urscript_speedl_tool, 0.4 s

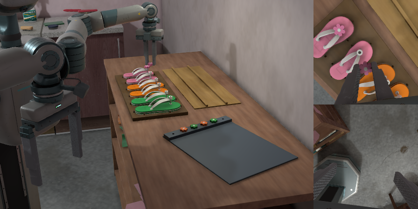R -242 502 867, 0 100 0, -49 0 -87, 128. L -50 633 2077, 0 100 -1, 95 0 -31, 26. Base. Camera 753, -1 38 92, 100 3 0

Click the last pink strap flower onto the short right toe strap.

speedl(in_tool([0.000, 0.000, 0.000, 0.00, 0.00, 0.00]), a=5) # right
rq_move(0) # right
speedl(in_tool([0.043, -0.021, 0.001, -0.02, -0.01, -0.01]), a=5) # left
rq_move(254) # left
set_base([0.000, 0.000, 0.000])
